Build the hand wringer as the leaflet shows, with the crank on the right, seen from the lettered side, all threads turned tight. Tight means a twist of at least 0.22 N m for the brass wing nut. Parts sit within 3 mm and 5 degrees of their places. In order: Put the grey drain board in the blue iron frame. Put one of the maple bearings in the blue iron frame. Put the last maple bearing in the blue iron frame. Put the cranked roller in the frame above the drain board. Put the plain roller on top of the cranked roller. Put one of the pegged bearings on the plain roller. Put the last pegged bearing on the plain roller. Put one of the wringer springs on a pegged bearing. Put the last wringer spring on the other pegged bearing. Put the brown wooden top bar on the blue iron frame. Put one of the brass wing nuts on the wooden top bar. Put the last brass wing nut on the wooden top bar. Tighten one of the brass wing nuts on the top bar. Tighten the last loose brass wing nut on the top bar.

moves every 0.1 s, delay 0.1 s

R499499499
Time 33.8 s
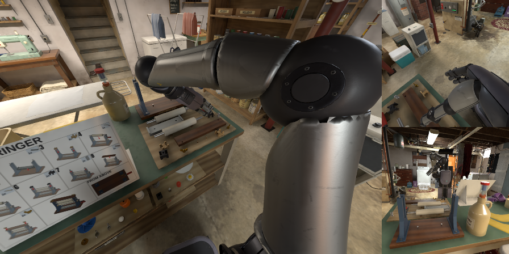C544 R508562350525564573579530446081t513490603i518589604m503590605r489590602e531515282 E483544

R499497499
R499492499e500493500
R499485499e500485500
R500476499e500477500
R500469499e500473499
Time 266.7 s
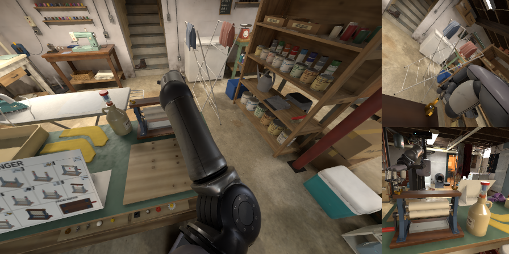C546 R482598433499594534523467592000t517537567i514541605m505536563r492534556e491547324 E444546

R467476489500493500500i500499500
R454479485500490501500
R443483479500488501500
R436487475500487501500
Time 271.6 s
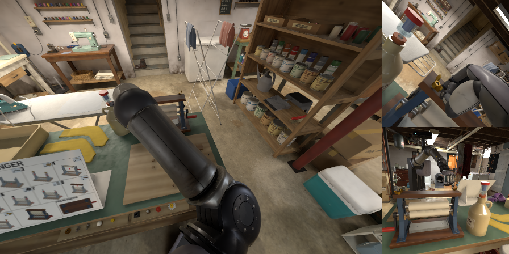C546 R420604400483594528475468591000t517537567i513546606m505536563r492534556e470543306 E444546

R481499499i501494498
R483499503
R485499506i500499500
R490499510i500499500
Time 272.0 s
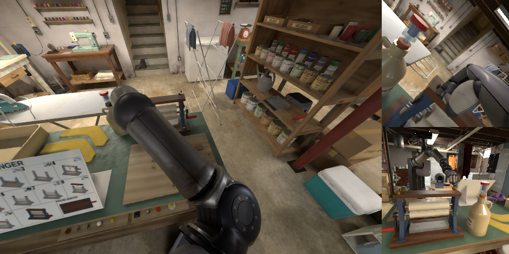C546 R416604400482594528474468591000t517537567i515538604m505536563r492534556e469546307 E444546

R494500512
R498500513i500501500
R502500513i500501500
R506499512i499504501
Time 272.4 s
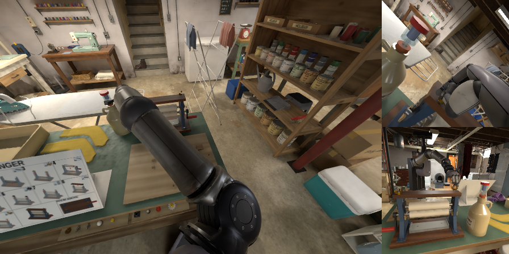C546 R414604403482594528474468591000t517537567i515535603m505536563r492534556e470550311 E444546

R510499510i499505502
R512499507i499506502
R514499504
R515499500i500503501
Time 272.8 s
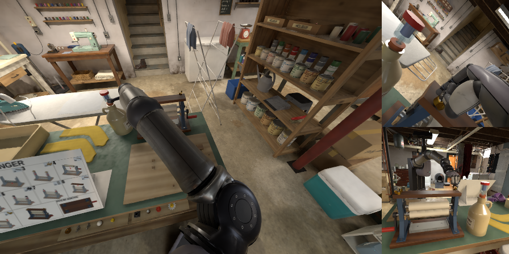C546 R416604407482594528474468591000t517537567i515537604m505536563r492534556e472552314 E444546

R516499497
R515499494i499503501
R514499491i499503501
R511499488i499503501
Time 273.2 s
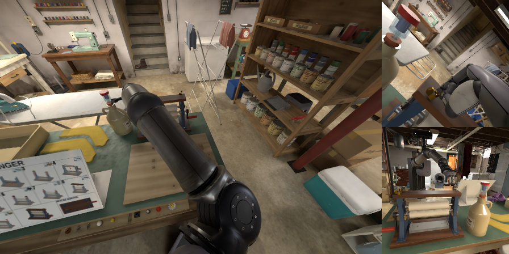C546 R420604407482594528474468591000t517537567i515540604m505536563r492534556e474548313 E444546

R508499486
R504498485i500499500
R500498484
R495498485
